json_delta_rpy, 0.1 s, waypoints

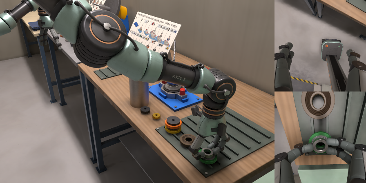R 381 -643 26, 0 0 -100, 94 -34 0, 26, tips 0 -23 129, 12 20 130, -12 20 130. L 458 259 180, 0 0 -100, 0 -100 0, 126, tips 0 75 145, 12 -74 147, -12 -74 147. Base. Camera -168 -852 550, 66 58 -48, 64 -76 -3

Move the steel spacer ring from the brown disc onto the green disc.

{"right": {"position": {"x": 0.3, "y": 0.1, "z": 0.2}, "rotation": {"roll": -0.1, "pitch": -0.1, "yaw": 0.0}, "grip": 0.09, "thumb": {"thumb_x": 0.0, "thumb_y": 2.5, "thumb_z": -1.0}, "index": {"index_x": 0.0, "index_y": -3.5, "index_z": -1.5}, "middle": {"middle_x": 0.0, "middle_y": -3.5, "middle_z": -1.5}}, "left": {"position": {"x": 0.5, "y": 0.4, "z": -0.3}, "rotation": {"roll": -0.1, "pitch": -0.1, "yaw": 0.0}}}
